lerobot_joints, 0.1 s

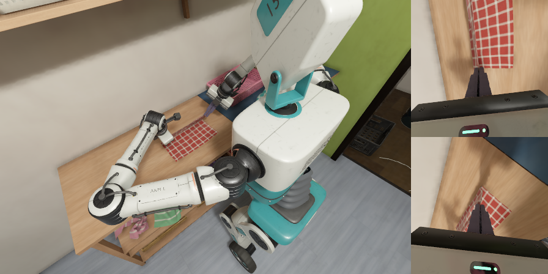R joints 120 28 -123 119 -107 44 166, 484 -38 106, 45 29 -84, -78 -33 -53, 2. L joints 91 64 -89 121 75 -69 -33, 494 228 108, 43 -17 -89, -90 0 -43, 2. Torso joints 301. Base. Camera -118 419 773, 54 -38 -75, -66 -75 -9
{"right_j1.pos": 120.3, "right_j2.pos": 28.0, "right_j3.pos": -123.5, "right_j4.pos": 119.3, "right_j5.pos": -107.4, "right_j6.pos": 44.5, "right_j7.pos": 166.0, "right_grip.pos": 1, "left_j1.pos": 91.2, "left_j2.pos": 64.1, "left_j3.pos": -88.9, "left_j4.pos": 120.7, "left_j5.pos": 75.3, "left_j6.pos": -69.5, "left_j7.pos": -32.7, "left_grip.pos": 1, "t1.pos": 301.2, "forward.pos": 0.0, "left.pos": 0.0, "turn_left.pos": 0.0}

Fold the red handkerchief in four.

{"right_j1.pos": 107.6, "right_j2.pos": 31.9, "right_j3.pos": -113.9, "right_j4.pos": 125.7, "right_j5.pos": -120.4, "right_j6.pos": 56.9, "right_j7.pos": 172.1, "right_grip.pos": 0, "left_j1.pos": 87.8, "left_j2.pos": 68.8, "left_j3.pos": -91.0, "left_j4.pos": 128.5, "left_j5.pos": 67.9, "left_j6.pos": -66.2, "left_j7.pos": -27.4, "left_grip.pos": 0, "t1.pos": 301.0, "forward.pos": 0.0, "left.pos": 0.0, "turn_left.pos": 0.0}
